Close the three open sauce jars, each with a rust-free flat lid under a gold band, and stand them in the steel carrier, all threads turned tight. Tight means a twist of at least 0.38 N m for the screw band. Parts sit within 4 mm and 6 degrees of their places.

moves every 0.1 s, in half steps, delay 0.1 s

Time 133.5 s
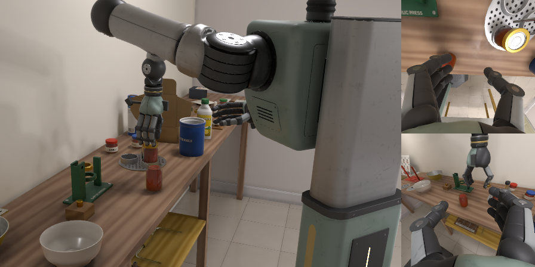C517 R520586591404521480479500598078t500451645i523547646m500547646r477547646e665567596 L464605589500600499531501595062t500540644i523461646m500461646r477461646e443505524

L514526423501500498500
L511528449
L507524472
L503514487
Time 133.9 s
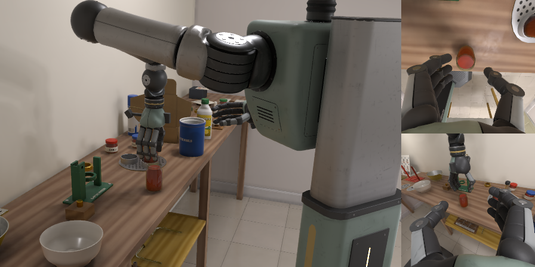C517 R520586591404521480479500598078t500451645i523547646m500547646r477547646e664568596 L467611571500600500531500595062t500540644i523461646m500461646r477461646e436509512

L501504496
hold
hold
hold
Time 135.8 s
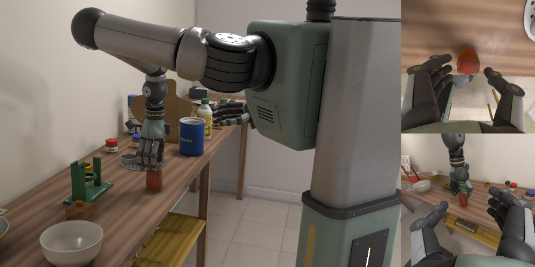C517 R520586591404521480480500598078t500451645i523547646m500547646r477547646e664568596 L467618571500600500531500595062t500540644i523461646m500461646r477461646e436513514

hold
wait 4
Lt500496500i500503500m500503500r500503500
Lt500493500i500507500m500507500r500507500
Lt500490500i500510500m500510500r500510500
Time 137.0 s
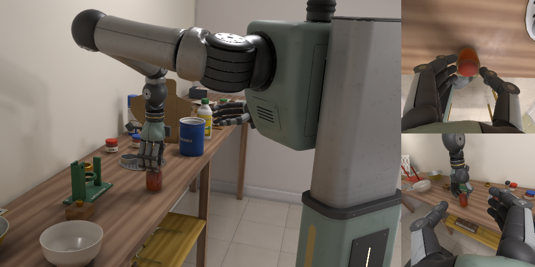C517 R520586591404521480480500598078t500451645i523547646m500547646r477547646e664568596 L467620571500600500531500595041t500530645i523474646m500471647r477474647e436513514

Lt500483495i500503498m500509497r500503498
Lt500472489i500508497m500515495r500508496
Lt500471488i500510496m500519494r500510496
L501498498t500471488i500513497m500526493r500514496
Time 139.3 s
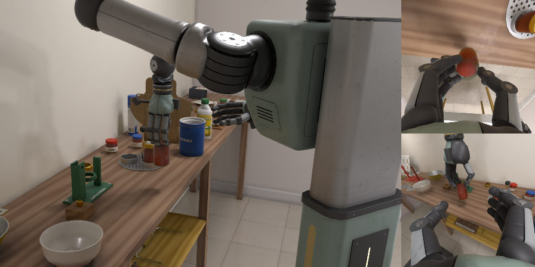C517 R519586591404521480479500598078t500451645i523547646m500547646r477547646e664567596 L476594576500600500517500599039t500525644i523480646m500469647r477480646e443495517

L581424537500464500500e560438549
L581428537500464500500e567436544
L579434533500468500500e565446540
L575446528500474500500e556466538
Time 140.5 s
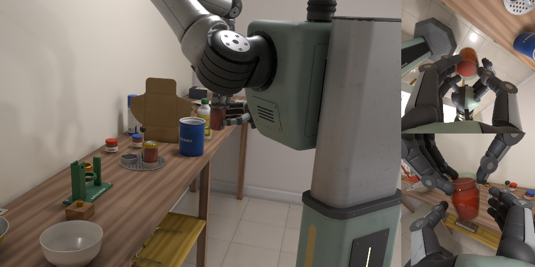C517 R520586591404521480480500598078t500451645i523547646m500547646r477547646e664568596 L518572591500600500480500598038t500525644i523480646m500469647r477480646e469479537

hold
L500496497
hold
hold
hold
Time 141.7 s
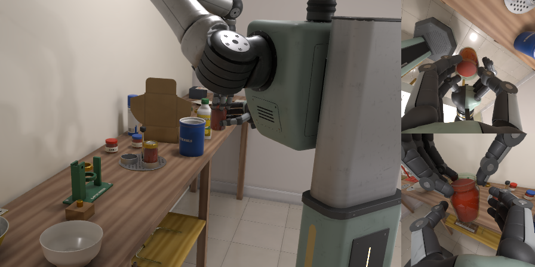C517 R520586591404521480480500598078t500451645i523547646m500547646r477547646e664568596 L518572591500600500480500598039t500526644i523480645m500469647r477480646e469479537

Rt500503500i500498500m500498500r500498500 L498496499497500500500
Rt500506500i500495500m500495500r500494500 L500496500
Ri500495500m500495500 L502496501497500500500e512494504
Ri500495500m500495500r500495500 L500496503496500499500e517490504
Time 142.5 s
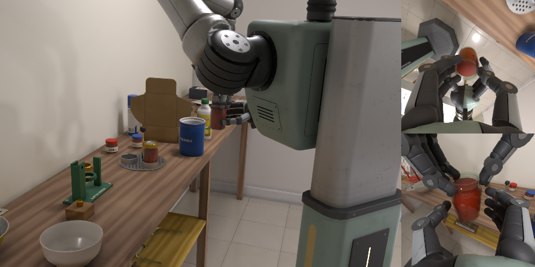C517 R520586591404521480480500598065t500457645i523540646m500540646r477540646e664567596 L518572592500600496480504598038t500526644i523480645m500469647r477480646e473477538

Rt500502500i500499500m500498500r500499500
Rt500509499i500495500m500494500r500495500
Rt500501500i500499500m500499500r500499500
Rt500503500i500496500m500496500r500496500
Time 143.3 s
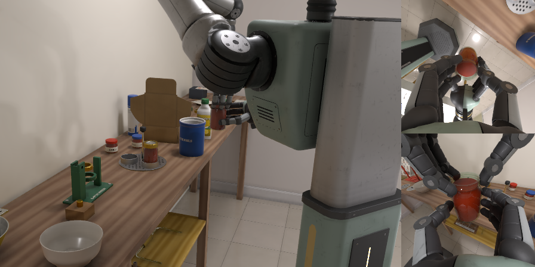C517 R520586591404521480480500598051t500462645i523530647m500530647r477530647e664567596 L518572592500600496480504598039t500525644i523480645m500469647r477479646e473477538

Rt500525493i500492498m500493498r500494498
Rt500536488i500487496m500488496r500489496
Rt500532489i500485496m500485496r500486496
Rt500532489i500481495m500482495r500482496
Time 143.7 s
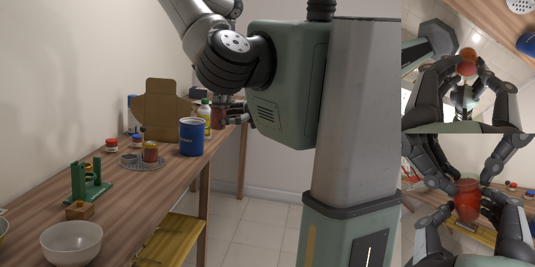C517 R520586591404521480480500598048t500466644i523532647m500531646r477531646e664567596 L518572592500600496480504598038t500526644i523480645m500469647r477480646e473477538

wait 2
L500498497t500486496i500506499m500514497r500506499
Lt500499500i500501500m500501500r500501500
Lt500501500i500499500m500499500r500499500
hold
Lt500500499i500499500m500499500r500499500
Lr500499500
Lt500504500i500495500m500496500r500495500
Lt500509500i500486500m500493499r500486500
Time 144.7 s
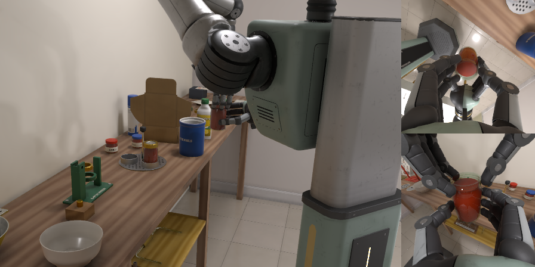C517 R520586591404521480480500598047t500466644i523531647m500531646r477531646e664567596 L518572592500600496480504598044t500529644i523478646m500467647r477477646e473477538

Lt500509500i500486500m500494499r500486500
Lt500506500i500491500m500498499r500492500
Lt500502501i500497501m500501500
Lm500502500
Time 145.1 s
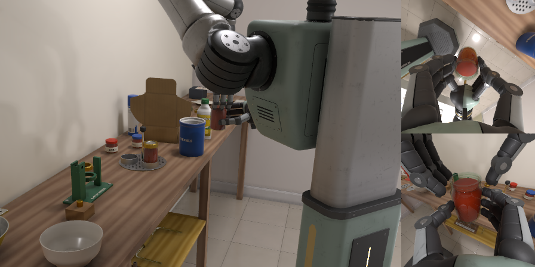C517 R520586591404521480480500598047t500466644i523531647m500531646r477531646e664568596 L518572592500600496480504598057t500537645i523465646m500462647r477465646e473477538

L498494496t500504500i500496500m500498500r500496500
L498488496t500504500i500496500m500498500
L501478496m500499500
L501468496
L500466497
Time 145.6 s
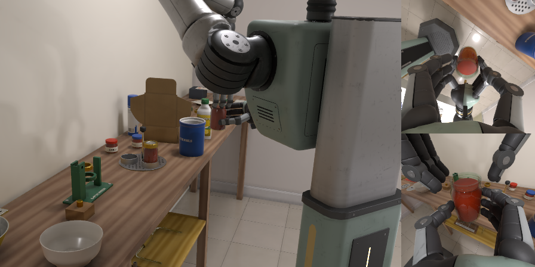C517 R520586591404521480480500598047t500466644i523531647m500531646r477531646e664568596 L518569592500600496480504598061t500540645i523461647m500461647r477462646e473476537

L498474496
L500484497
L498492499
hold
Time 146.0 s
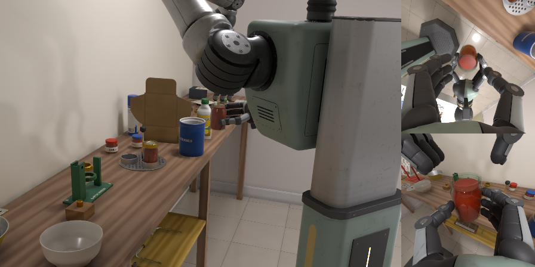C517 R520586591404521480479500598047t500466644i523531647m500531646r477531646e664568596 L518564592500600496480504598061t500540645i523461647m500461647r477461646e474473536

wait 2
Lt500502501i500496501m500498501r500496501
Lt500511503i500485501m500490502r500483502
Lt500522503i500459496m500478502r500459496
Lt500529500i500449488m500471500r500449488
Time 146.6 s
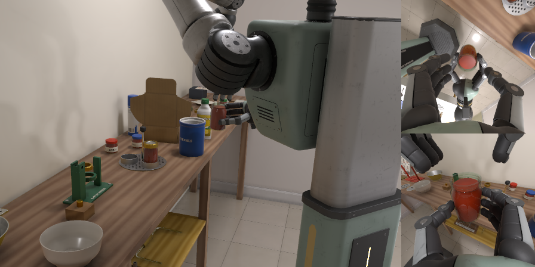C517 R520586591404521480480500598047t500466644i523531647m500531646r477531646e664568596 L518564592500600496480504598068t500543646i523456648m500458648r477456648e474473536

Lt500526498i500459485m500475498r500460485
Lt500518497i500477487r500480489
Li500487490r500489491
Lt500503499r500490491
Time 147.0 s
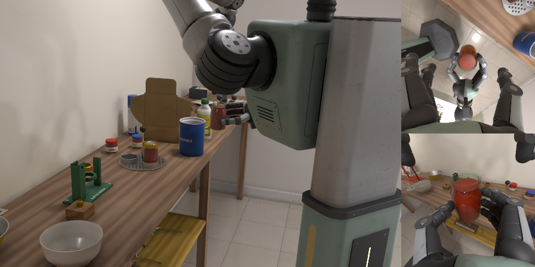C517 R520586591404521480480500598047t500466644i523531647m500531646r477531646e664568596 L518564592500600496480504598126t500573646i523405635m500428647r477406636e474473536

hold
L493498496t500496500m500503500r500495496
L480496499t500493500m500507500e498494493
L456494503500498500500t500491499m500510499
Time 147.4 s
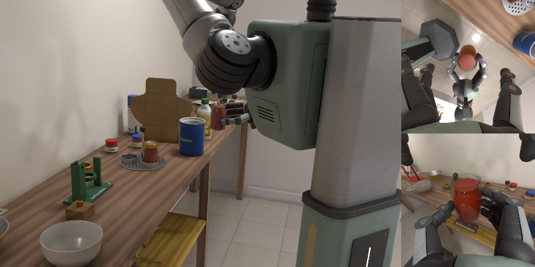C517 R520586591404521480480500598047t500466644i523531647m500531646r477531646e664568596 L517564592500600496480504598126t500574646i523398629m500427647r477400632e474473535

L432492507500494500500t500490499m500510499
L416494509502480501500t500491499m500510499
L411496510502460501500t500492500m500504500e475500480
L413502509503440503500t500494500m500505500e480500481
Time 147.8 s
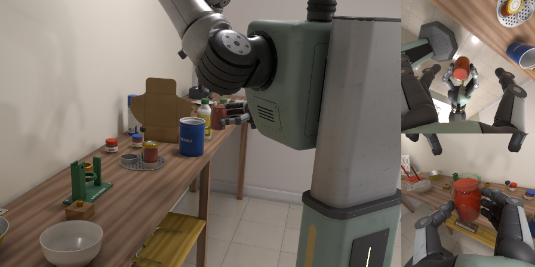C517 R520586591404521480480500598047t500466644i523531647m500531646r477531646e664568596 L504563594500600496473504596105t500563645i523398629m500440647r477398629e469473531

L421504508503422503500t500498501i500501501m500513501r500501501e475512487
L424510508503412503500t500505499i500499500m500501500r500500499e468526492
L427514507503412503500t500502499m500499500e467530496
L435522507503420503500t500497499e470534499
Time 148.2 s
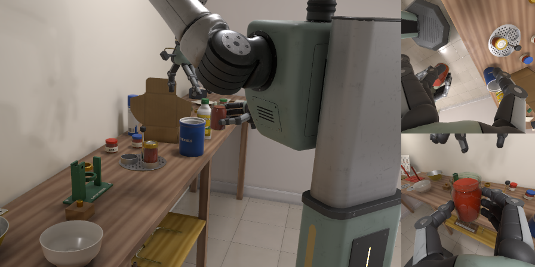C517 R520586591404521480480500598047t500466644i523531647m500531646r477531646e664568596 L486564597501600498426502567093t500560646i523397629m500449647r477398630e463475528

L451532504502438501500t500490501i500502502m500514500r500499499e475534503
L469534500502458501500t500497500i500500499m500499500r500496497e482530506
L486528499502480501500t500499500i500499499m500497500r500498498e488522505
L497520497500494500500i500498498r500496496e495514506
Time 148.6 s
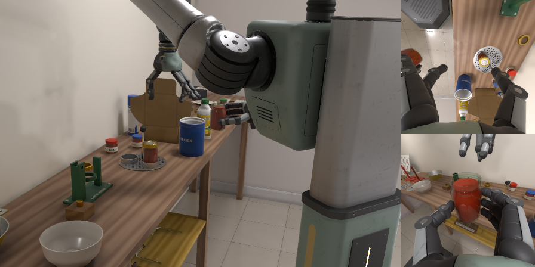C517 R520586591404521480480500598047t500466644i523531647m500531646r477531646e664568596 L474571598501600499403501525086t500556645i523399631m500452647r477401633e457482527

Li500496497r500498498
hold
L500498497502500501500i500498498
hold
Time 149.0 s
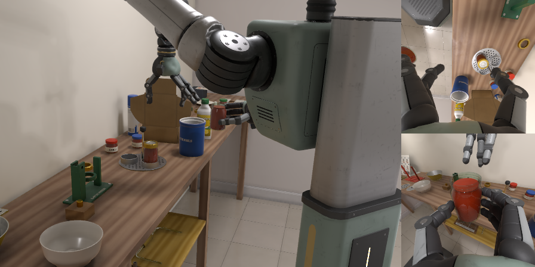C517 R520586591404521480480500598047t500466644i523531647m500531646r477531646e665567596 L474573598501600499402501522093t500557645i523398629m500445647r477398629e456483528

hold
B501499500
B505495500
B510489500
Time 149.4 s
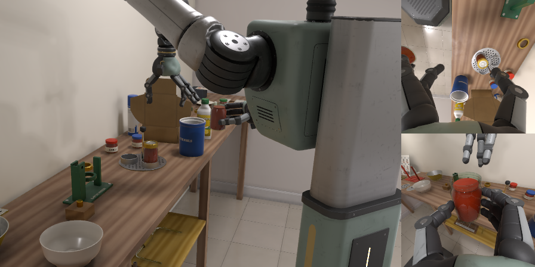C517 R520586591404521480480500598047t500466644i523531647m500531646r477531646e665568596 L474573598500600500402500522093t500556645i523397629m500445647r477398629e456483528

B514484500
B519479500
B524473500
B528469500
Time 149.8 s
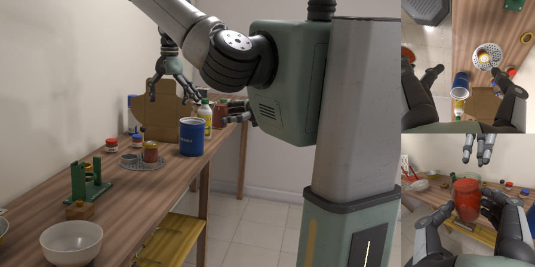C517 R522586600404521480480500598047t500466644i523531647m500531646r477531646e667568604 L476573607501600500402500522093t500556645i523397629m500445647r477398629e459483536

B532465499
B535461499
B538457500
B540455500
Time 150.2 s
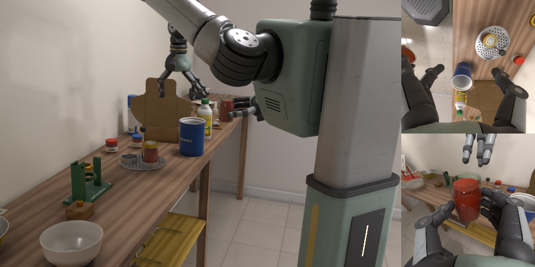C517 R529586619404521480480500598047t500466644i523531647m500531646r477531646e674568624 L483573626500600500402500522093t500556645i523397629m500445647r477398629e466483556

B543452500
B546450500
B546449500
B547448499
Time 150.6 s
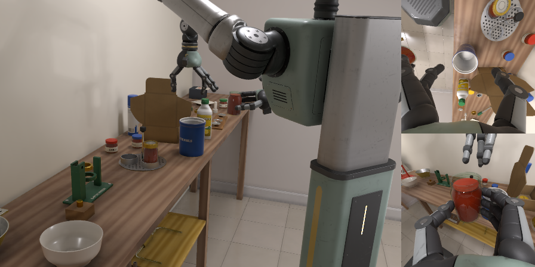C517 R538586646404521480480500598047t500466644i523531647m500531646r477531646e683568651 L492573653500600500402500522093t500556645i523397629m500445647r477398629e474483583

B547447499
B547447500
B546448500
B545450500
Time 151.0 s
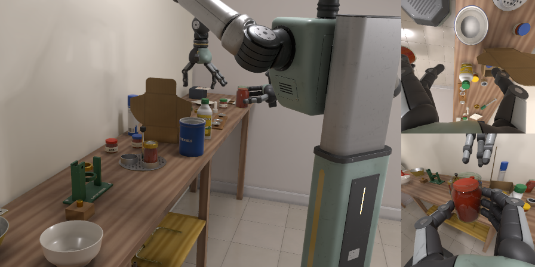C517 R549586680404521480480500598047t500466644i523531647m500531646r477531646e695567687 L503573687500600500402500522093t500556645i523397629m500445647r477398629e487483620

B543453500
B541455500
B538458499
B535461499
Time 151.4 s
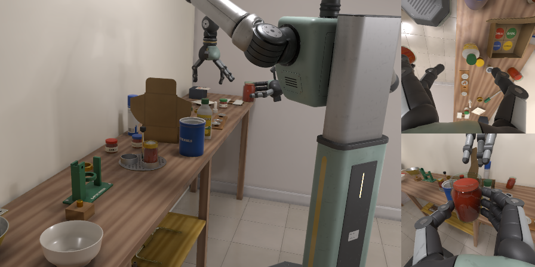C517 R557586704404521480480500598047t500466644i523531647m500531646r477531646e702567707 L511573711500600500402500522093t500556645i523397629m500445647r477398629e493483640

B532465500
B527470500
B523474500
B519479500
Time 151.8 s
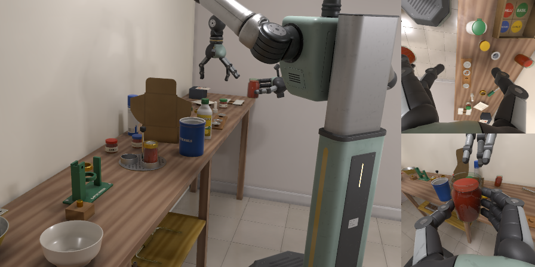C517 R564587724404521480480500598047t500466644i523531647m500531646r477531646e709567727 L518573731500600500403500522093t500556645i523397629m500445647r477398629e500483660

B514484500
B509490500
B504495500
hold
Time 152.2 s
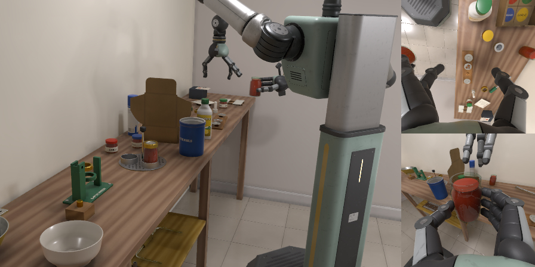C517 R567587734404521480480500598047t500466644i523531647m500531646r477531646e712568737 L521573741500600500402500522093t500556645i523397629m500445647r477398629e503483670

hold
hold
hold
R500500500 L501514506t500499500
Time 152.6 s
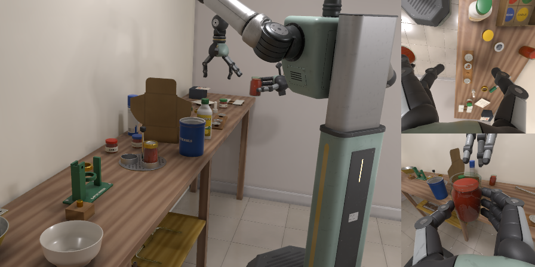C517 R567586733404521480480500598047t500466644i523531647m500531646r477531646e712567737 L521573740500600500403500522093t500556645i523397629m500445647r477398629e503483670

L501532511t500496500m500503500
L504558521t500492500m500507500
L504584529t500490499m500510499
L502604538t500491498m500511496
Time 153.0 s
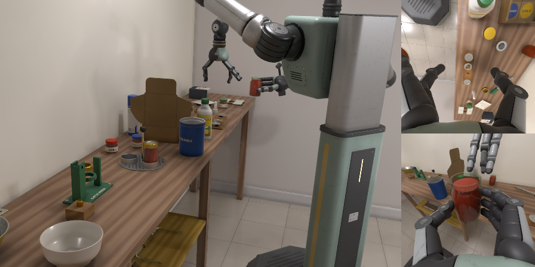C517 R567587733404521480480500598047t500466644i523531647m500531646r477531646e712568737 L522583744500600500402500522084t500552645i523397629m500450647r477398629e505491676

L504610542t500493497m500511491
L506612543t500495496m500505495e531574557
L506612541t500494493m500504493e537574553
L505606535t500494493m500500499
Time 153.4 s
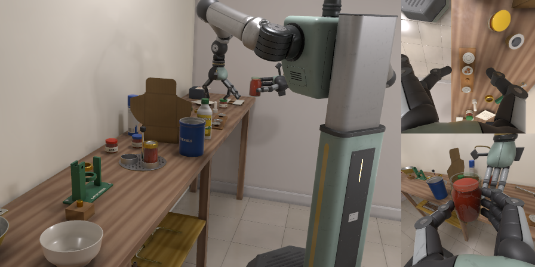C517 R567587733404521480480500598047t500466644i523531647m500531646r477531646e712568737 L522605753500600499402501522064t500544642i523397629m500462640r477398629e509503686

L503592528t500497499i500503503m500503500r500503502
L500570516t500501500i500501500m500501498r500499500e521568522
L501540506t500499497m500500499r500499499e508548509
L501520498t500500501i500501501m500502499r500501501
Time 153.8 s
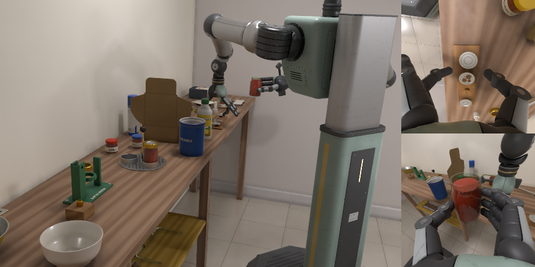C517 R567587733404521480480500598047t500466644i523531647m500531646r477531646e712568737 L523625760500600499402500522057t500539638i523398630m500464638r477399630e515518693

L500504497500498500500t500500499i500497497m500500499r500499500
Li500497497m500501499
Lt500498499i500499499m500502499r500503502
Lt500500499i500497497m500501500r500499500
